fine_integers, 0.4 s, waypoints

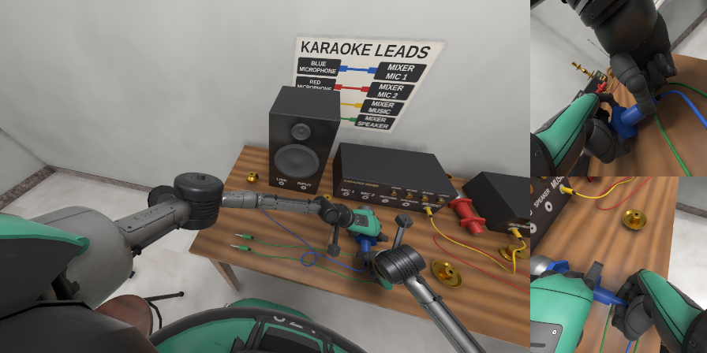R 344 -224 19, 39 38 -84, -9 -89 -45, 2, tips 15 35 106, 18 58 108, 6 45 63, -10 43 56, -22 42 51. L 418 -235 24, 22 -33 -92, 0 94 -33, 13, tips 19 -28 107, 25 -67 107, 6 -45 63, -10 -43 56, -22 -42 51. Base. Head 14 45. Camera 102 20 594, 65 17 -74, 24 -97 -1
34412,-22354,1942,-26398,2473,-5158,158,1478,3460,10556,1828,5763,10835,645,4472,6263,-1001,4274,5601,-2179,4157,5100,41816,-23468,2383,-509,28797,-4970,1293,1935,-2797,10695,2458,-6714,10744,641,-4466,6260,-1043,-4265,5590,-2192,-4211,5081,0,0,0,2445,7856

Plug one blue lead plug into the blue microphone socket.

35522,-22392,2154,-26361,2442,-5279,0,2060,5378,9407,2347,3642,9321,643,4474,6253,-1016,4300,5587,-2137,4141,5144,40514,-23568,2169,-350,28857,-4966,0,1957,-4897,9593,2061,-4817,9743,643,-4468,6251,-1066,-4297,5579,-2150,-4208,5070,-3,-6,1,2445,7853
